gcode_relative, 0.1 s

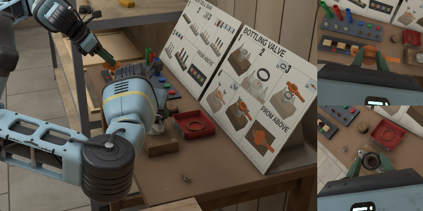R 539 -72 98, 41 48 -78, 76 -65 1, 54. L 481 228 153, 67 -1 -74, -1 -100 1, 35. Base. Camera 227 -1070 691, 27 83 -48, 95 -32 -2

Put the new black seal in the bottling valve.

T1 G91 G1 X0.0 Y0.3 Z-3.0 A0.0 B0.0 C0.0 S46.5
T2 G91 G1 X0.0 Y0.0 Z0.0 A0.0 B0.0 C0.0 S1.3
